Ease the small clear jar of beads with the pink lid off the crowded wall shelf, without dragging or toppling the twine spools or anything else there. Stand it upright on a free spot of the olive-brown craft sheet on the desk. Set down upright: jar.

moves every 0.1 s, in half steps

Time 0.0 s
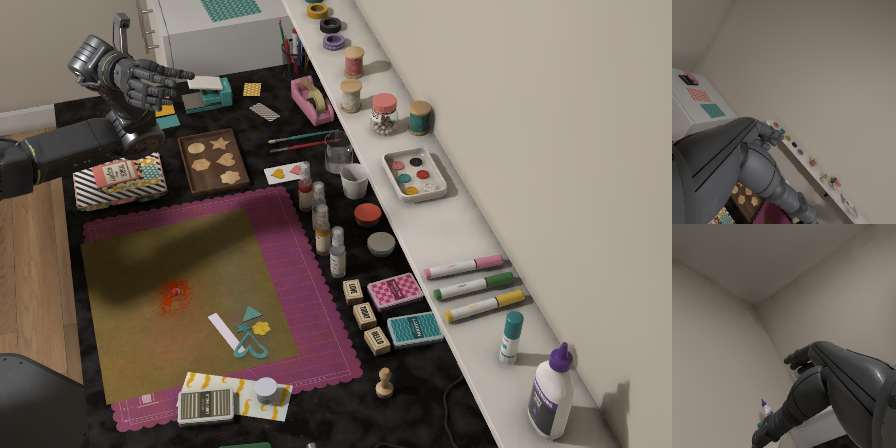C544 R441698538598507483487459410081t513490603i518589604m503590605r489590602l476588586e400771602 L320704663587511453453491412081t513510603i518411604m503411605r489410602l476412586e219751677

R498500498 L498498498
hold
Ri501500500r500491501l500498501
Rm501500500r500464495l502480506 L498500498
R498498498i502500500m502500500r502446473l505455497
Rr502456456l506448473
Rl504467460
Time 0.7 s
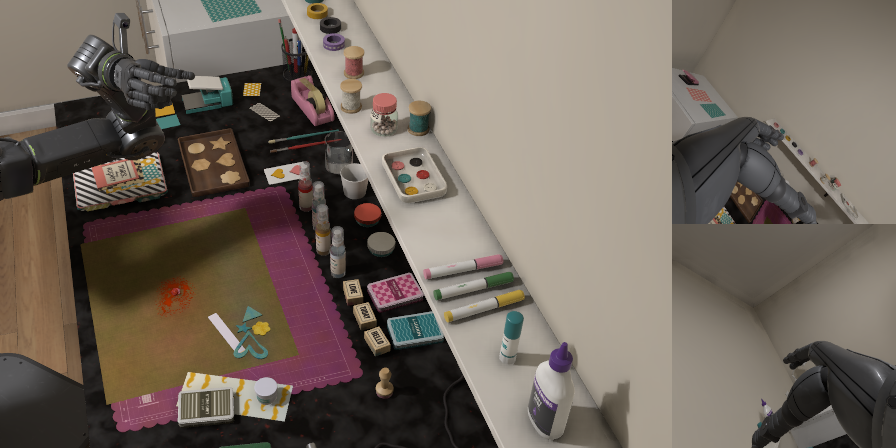C544 R441698538598507483487459410081t513490603i520589604m505590605r491536578l481543583e400771602 L320704663587511453453491412081t513510603i518411604m503411605r489410602l476412586e219751677

hold
Rl500500488
Rr500500498l500500496
R507502507500498500500r500500498
R520508519501496504500
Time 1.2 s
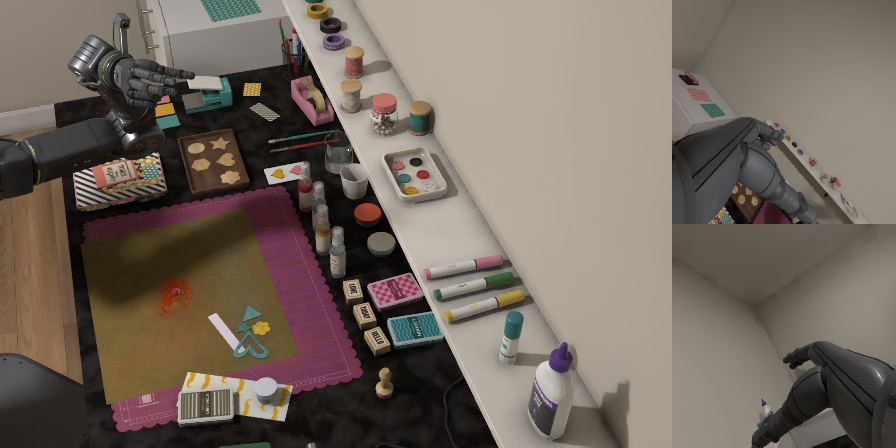C544 R441698539598507483488459410081t513489603i520589604m505590605r491533558l482532551e400772602 L320704663587511453453491412081t513510603i518411604m503411605r489410602l476412586e219751677

R538516535501490510500r500500498
R554524547502480518500
R565530555503472525500
R569532555502468531500r500501499
R570536553502468533500e478466531
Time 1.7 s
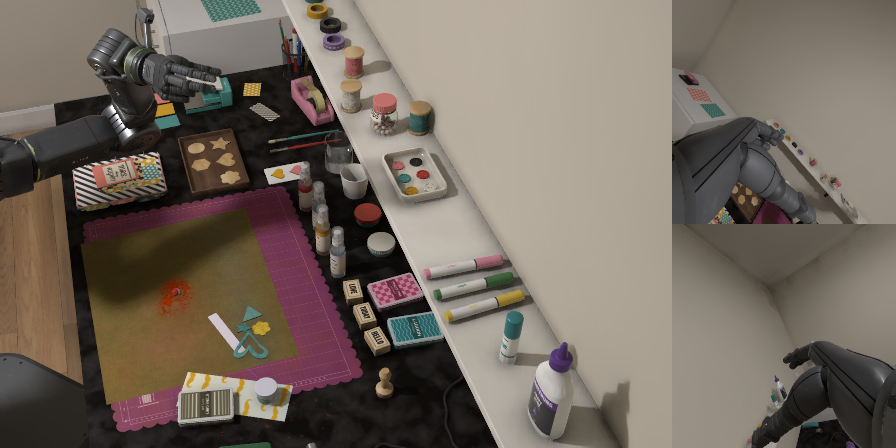C544 R454705550598522498507460409081t513489603i520589604m505590605r491533556l482532550e397771606 L320704663587511453453491412081t513510603i518411604m503411605r489410602l476412586e219751677

R570538551502466531500e476458533
R572540552502466531500e478450527
R572540550502466531500e486452518
R572542548504468531500e493456507
R572544548504468531500i500499501
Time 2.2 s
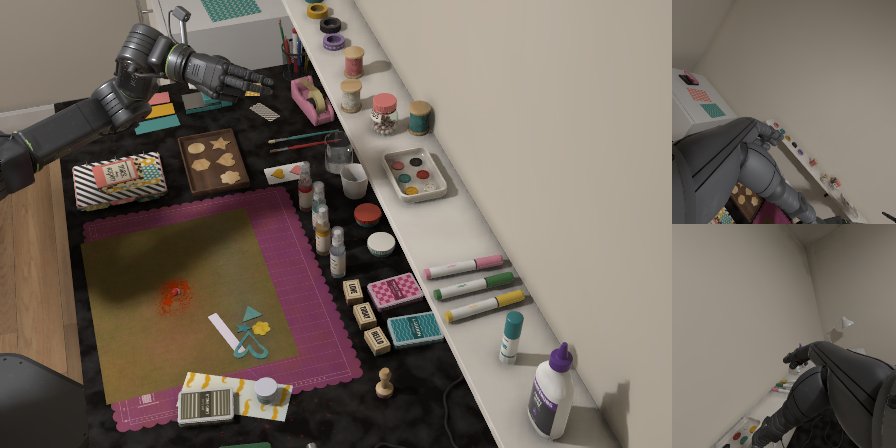C544 R470715562587544522539467414081t513489603i520589604m505590605r491534556l482532550e394761611 L319704663587511453453491412081t513510603i518411604m503411605r489410602l476412586e219751677

R574546548502466531500t500503501i500497501m500498500l500501499e505454493
R575548546502466531500t500509502i500493502m500495500r500500498e501442494
R576550550503472527500t500502500i500499500m500499500r500500499e501454494
R581554557502480518500t500515503i500494501m500492501r500500499e510482487
R585562561501488510500t500499500i500503499m500497500r500500501l501500501e514514486
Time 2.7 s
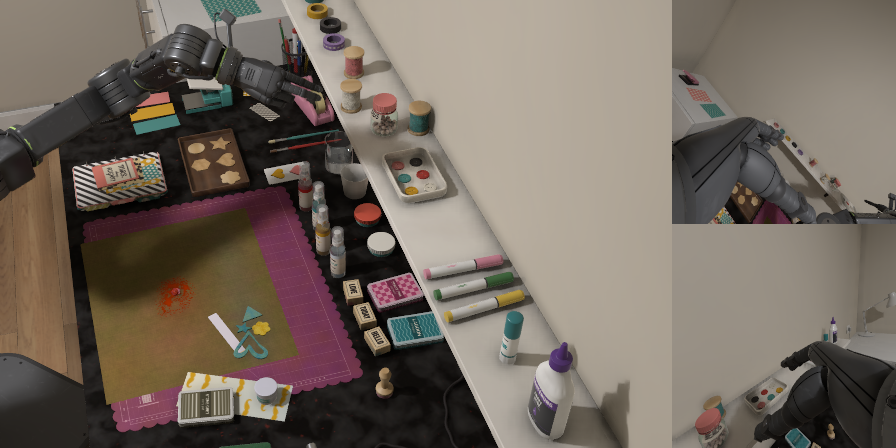C544 R487727575568561541563480425074t513496605i519580607m505586606r491534555l482533549e395752609 L319704663587511453454491412081t513510603i518411604m503411605r489410602l476412586e219751677

R587566562t500506501i500503499m500497500l501500500e518526484
R581564557t500514500i500501500m500495500r500501498l500500498
R572556552t500496499i501506498m500501500r500501500l500499500
R555546541t500499500i500504499m500498500
R540534531t500488498i501505498m500504499r500500501l500500501
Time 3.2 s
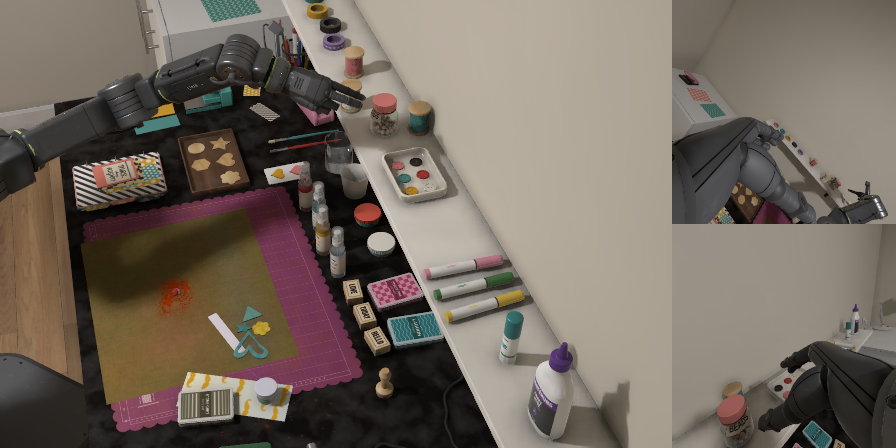C544 R505741588566562543566481427068t513501606i520581607m505582606r492534555l482532549e399757605 L320704663587511453454491412081t513510603i518411604m503411605r489410602l476412586e219751677

R526522519
Rt500495499
Ri500503498
Ri500503499
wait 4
R496496498
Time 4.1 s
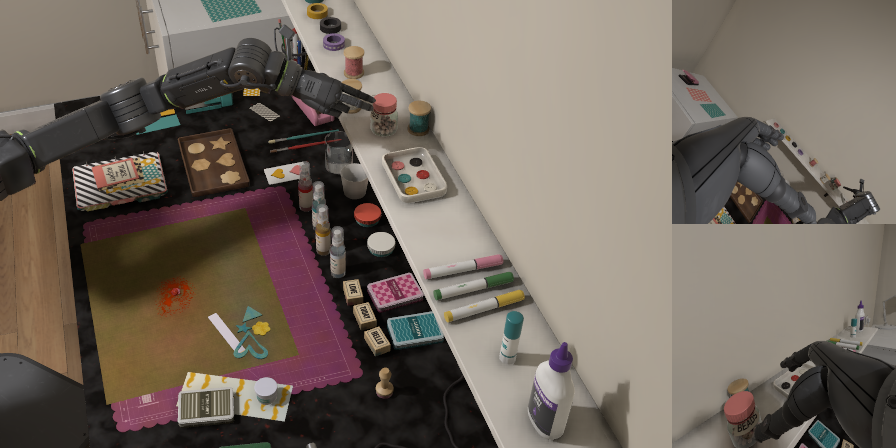C544 R509744591566562543565481427075t512495605i520580607m505584605r492534555l482533550e400758604 L320704663587511453453491412081t513510603i518411604m503411605r489410602l476412586e219751677

hold
R496496498
hold
hold
R511506511t500502500m500498501
R525514525t500505500i500502499m500495501
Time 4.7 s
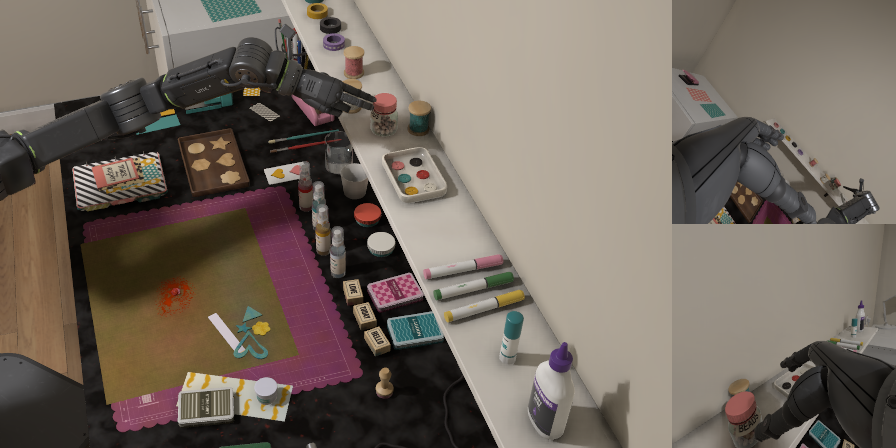C544 R510744592566562543565481427073t513496605i520580607m505583605r492534555l482533550e400758603 L320704663587511453453491412081t513510603i518411604m503411605r489410602l476412586e219751677

R541528540i500502499m500494501
R550540547t500504500i500500499m500496500
R547544544t500501500i500501499m500500499
R536540537t500505501i500505499m500498500
R525530525t500501500i501508498m500498500
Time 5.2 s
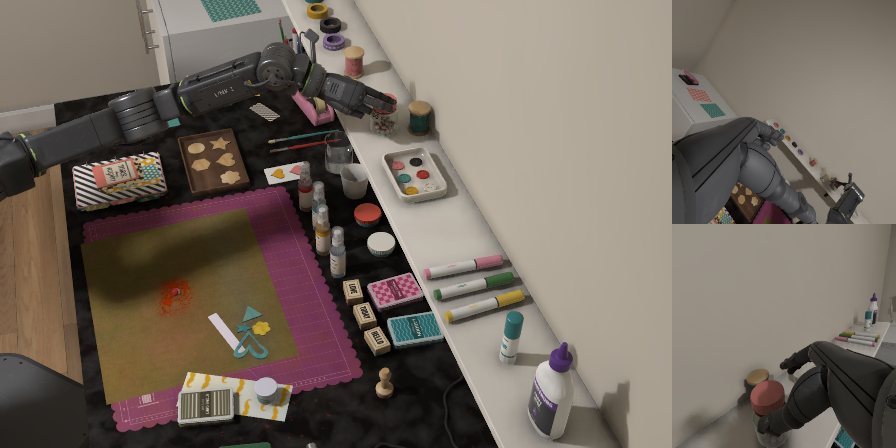C544 R520753601566562542565481427064t513502605i519580607m505578605r492534555l482533550e405758597 L320704663587511453453491412081t513510603i518411604m503411605r489410602l476412586e219751677

R516522516t500503500i501505498m500495500
R507512509i500501499m500495500
Rt500502500i500501499m500495500
R498500500t500502500m500495500
Rt500502500m500495500
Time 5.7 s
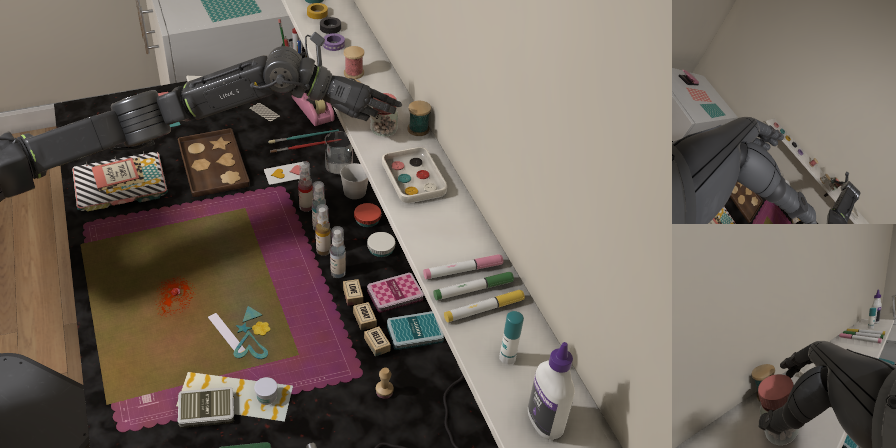C544 R522755603566562543565481427058t513505605i520579607m505571605r492534555l482533550e406758594 L320704663587511453453491412081t513510603i518411604m503411605r489410602l476412586e219751677

Rt500502500i500508498m500495500
Rt500502500m500495500
Rt500502500m500495500
Rt500503499m500495499
Rm500500499
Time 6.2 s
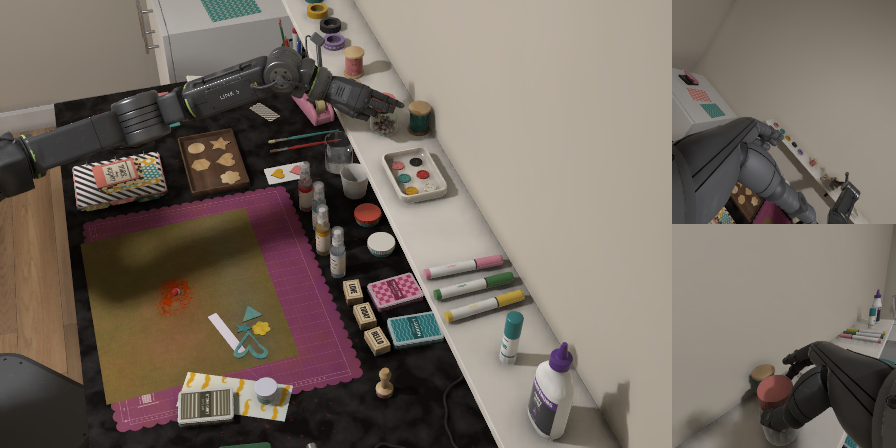C544 R522755603566562543565481427055t513508605i520587605m505564605r492534555l482533550e406758594 L320704663587511453453491412081t513510603i518411604m503411605r489410602l476412586e219751677

Rt500503500m500501500
Rt500505500
hold
Rt500504500
R496496498t500503500
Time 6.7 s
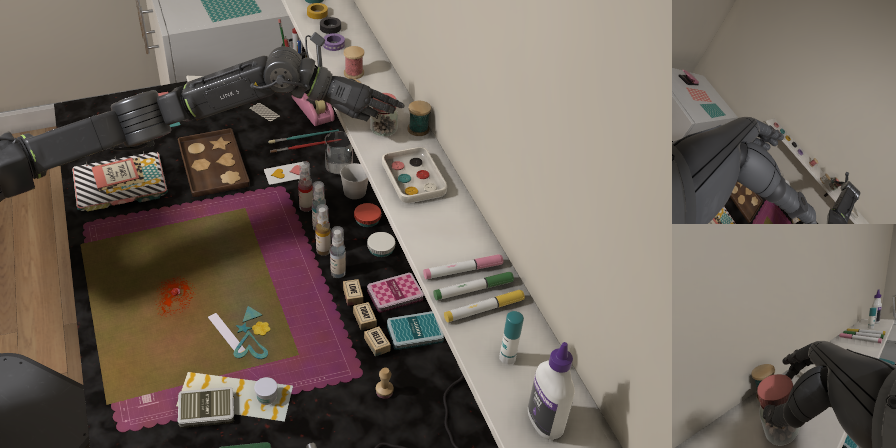C544 R522755603566562543565481427051t513513604i520587605m505566605r492534555l482533550e406758594 L320704663587511453453491412081t513510603i518411604m503411605r489410602l476412586e219751677

R496490498t500503500
R494484497i500498501m500497500
R490474497t500507499i500495501m500494498r500500498l501500499
R486468496t501512498i500493502m500492498l501500498
R485468494r500500498
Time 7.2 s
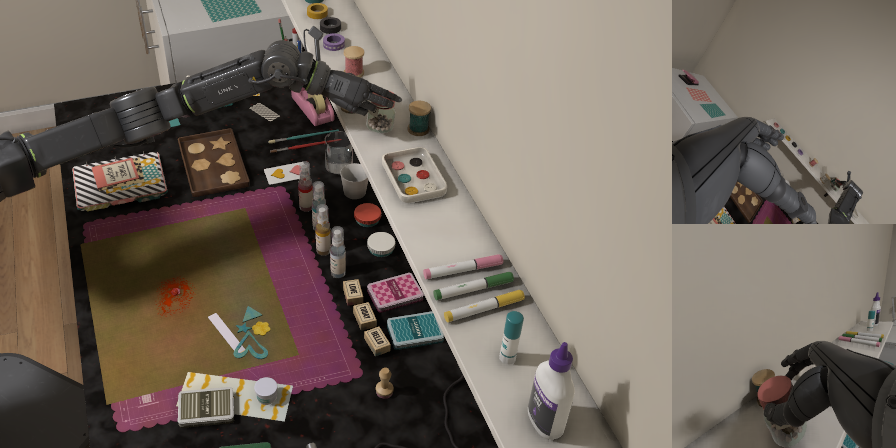C544 R521751603566562543565481427046t513515604i520582607m505565605r492534553l482533548e406757594 L320704663587511453453491412081t513510603i518411604m503411605r489410602l476412586e219751677

R485476494t501512498i500496501m500492499r500500498l501500498
R486486496t500511498m500492498r500500498l501500498
Rm500491498r500500498
Ri500499500m500490498r500500498l500500498
hold
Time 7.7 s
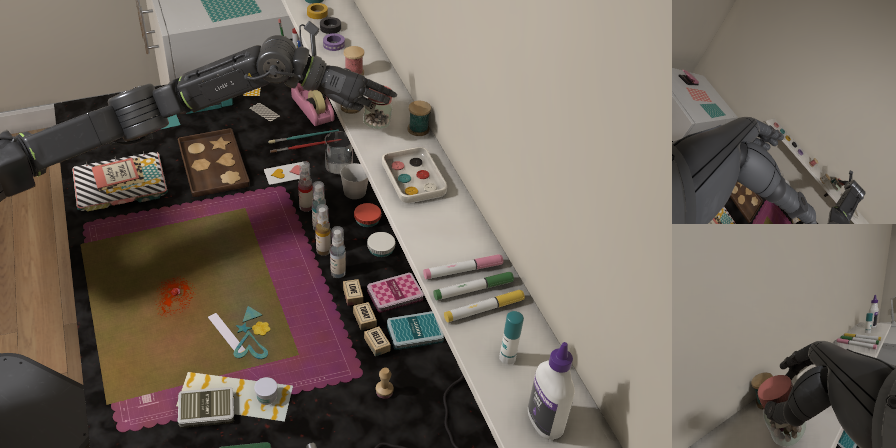C544 R520749603566562543565481427043t513516604i519578607m505566606r492534551l483533546e405756596 L320704663587511453453491412081t513510603i518411604m503411605r489410602l476412586e219751677

Rr500500498l500500498
hold
Rr500501498l500501499
hold
R485496494
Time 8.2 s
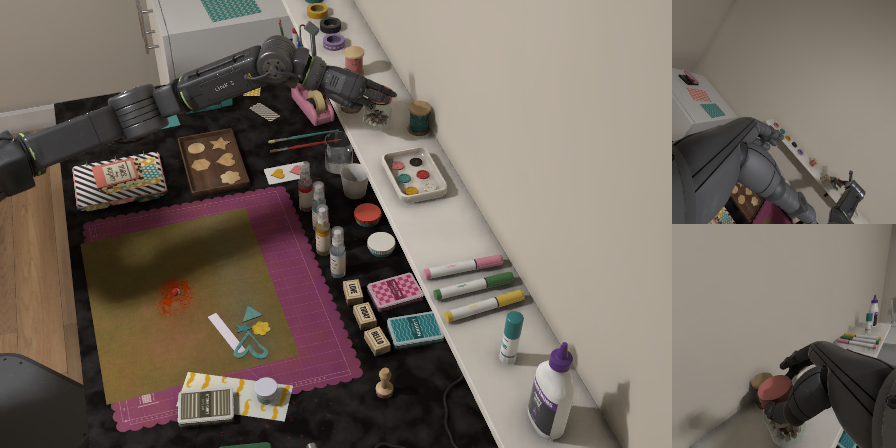C544 R519749602566562543565481427043t513516604i519578607m505566606r492535548l482534544e405756596 L320704663587511453453491412081t513510603i518411604m503411605r489410602l476412586e219751677

R467494488
R438492480m500489497r500501499l500501499
R411492470e444534573 Le502500500
R390498464500494500500
R379508456500488502500
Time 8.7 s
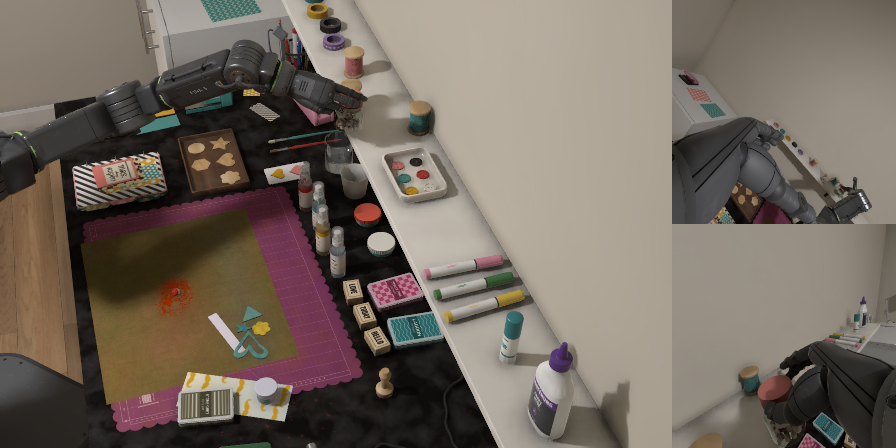C544 R503748597565561544567481428043t513516604i519578607m505566606r492536547l482535543e396762608 L320704663587511453453491412081t513510603i518411604m503411605r489410602l476412586e219751677

R377520454500482502500
R381532452500480502500
R387546453498482502500
R395560454498484502500
R403576455
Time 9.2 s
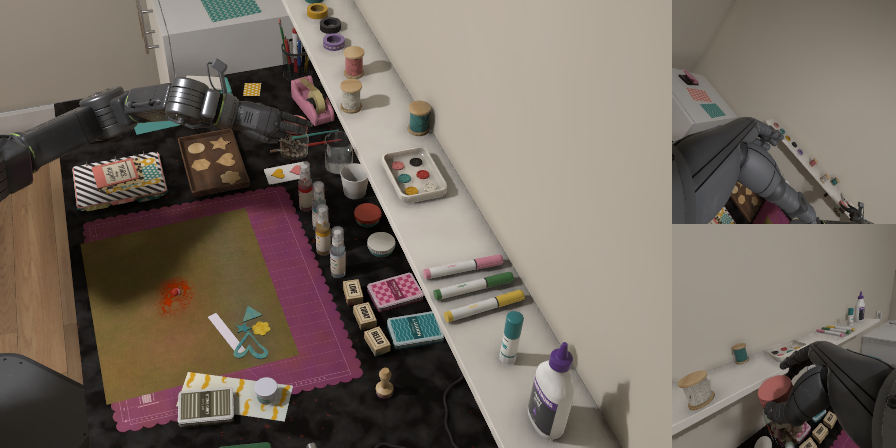C544 R477758587559561552576480438043t513516604i519578607m505566606r492536547l482535543e384773618 L320704663587511453453491412081t513510603i518411604m503411605r489410602l476412586e219751677

R411588456e459586503
R419596457500498502500e464620479
R427602458e461646457
R434608461e454656436
R440612464e438654419
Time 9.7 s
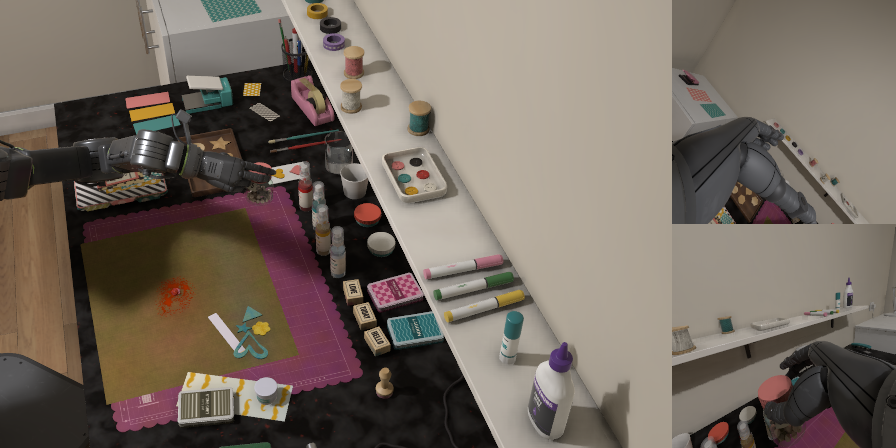C544 R460780578558562553576480439043t513516604i519578607m505566606r492536547l482535543e375799612 L320704663587511453453491412081t513510603i518411604m503411605r489410602l476412586e219751677

R446616467e423648407
R452620468e407636395
R457622470e394618385
R463624473t499511498e386596380
R471626478e386574380
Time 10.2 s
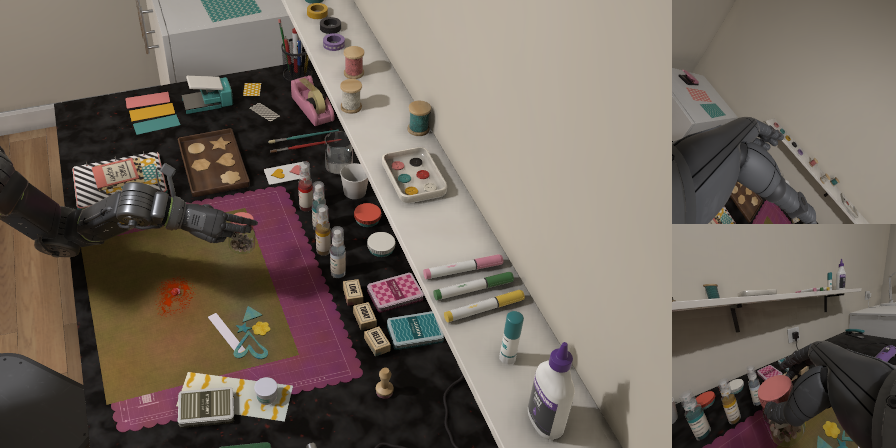C544 R450808572558562553577480439043t513516604i519578607m505566606r492536547l482535543e354828589 L319704663587511453453491412081t513510603i518411604m503411605r489410602l476412586e219751677

R478626485e394554381
R485618490e411536392
R491604493e433520407
R495584495e453512425
R496562498e471506442
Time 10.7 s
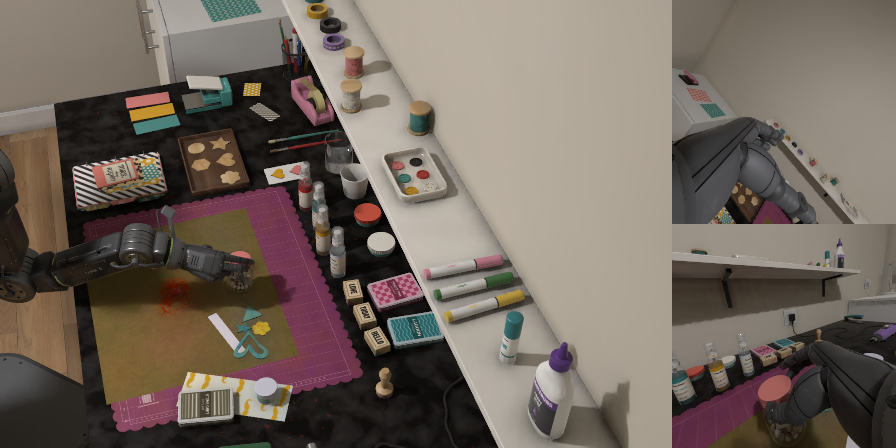C544 R448832571558562553577481439043t513516604i519578607m505566606r492536547l482535543e335837566 L319704663587511453453491412081t513510603i518411604m503411605r489410602l476412586e219751677

R498542498e484504456
R498530498e490502468
R498518498e495500479
hold
hold
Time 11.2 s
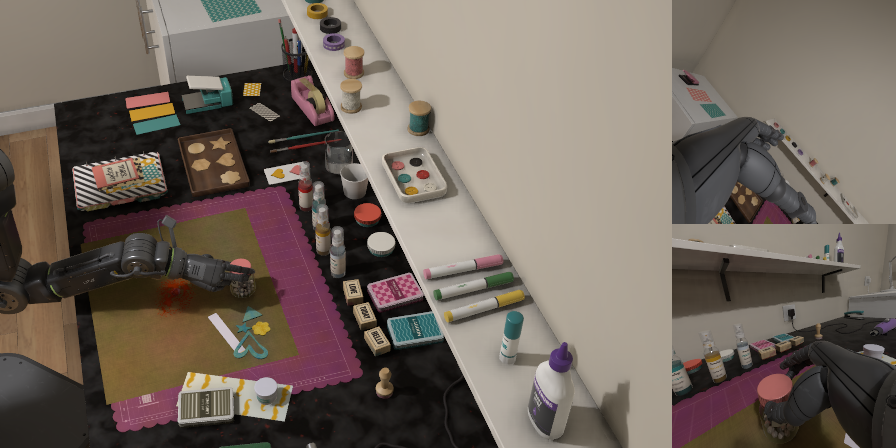C544 R448837571558562553577481439043t514516604i519578607m505566606r492536547l482535543e332837559 L319704663587511453453491412081t513510603i518411604m503411605r489410602l476412586e219751677

R500502500
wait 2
Rt497510499m500490498
R500500498t499505499m500495499
Rt500499500m500499500e502500488
R500498498i500501500m500501500
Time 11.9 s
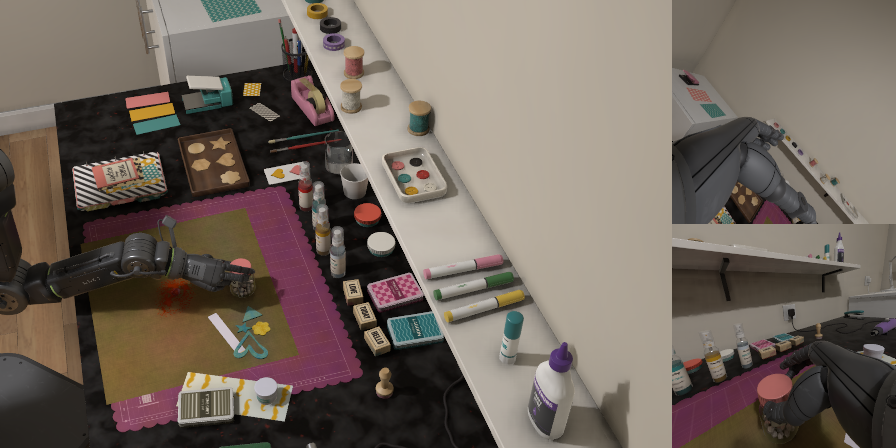C544 R448837571558562553577481439044t515515604i519578607m505567606r492536547l482535543e332837558 L319704663587511453453491412081t513510603i518411604m503411605r489410602l476412586e219751677

Rt500498500i500502500m500501500
Rt499498500i500503500m500502500
Rt500497500m500503500
Rt499486500i500505498m500513499r500499503l500498502
R498498498t499480500i500507498m500517499l500498504
R493490491t499479499i500508498m500518500r500497504l500498504e497500479
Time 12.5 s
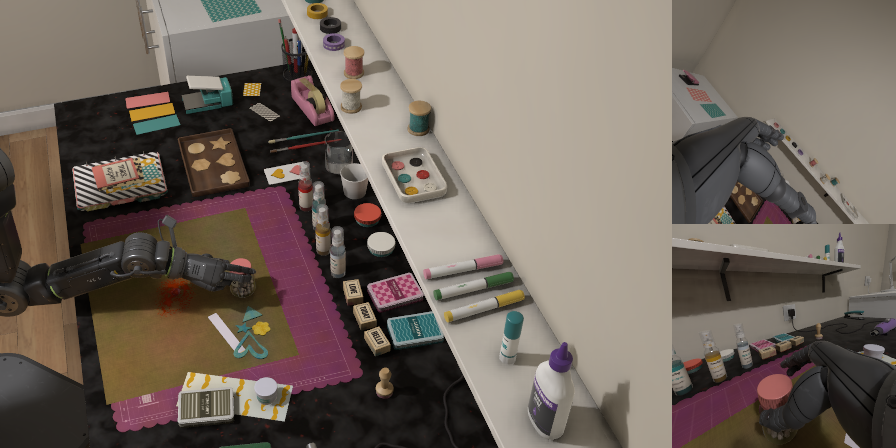C544 R448837571558562553577481439065t514503605i519581607m505579605r492535550l482533545e332837557 L319704663587511453453491412081t513510603i518411604m503411605r489410602l476412586e219751677

R486478484i501507498m500511500r500499505e494500457
R475460475e493496432
R469444472l501500501e493492416
R469436472i500501500r500500502l501500501e502488409
R477434477l501500501e514484409
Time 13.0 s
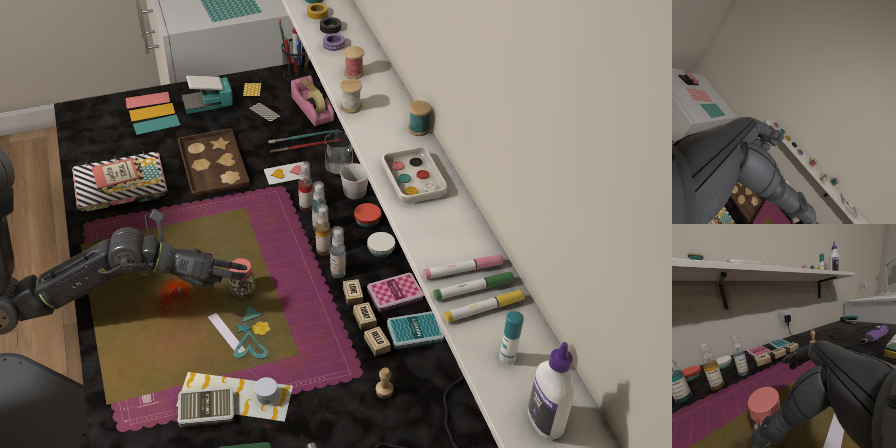C544 R443828566558562553577481439081t513490603i520588605m505590605r492534555l482532548e331836543 L319704663587511453453491412081t513510603i518411604m503411605r489410602l476412586e219751677

R484444486l500500501e520484420
R491456491l500500501e522484436
R497474496l500500501e515490462
R498488498l500500501e508494483
hold
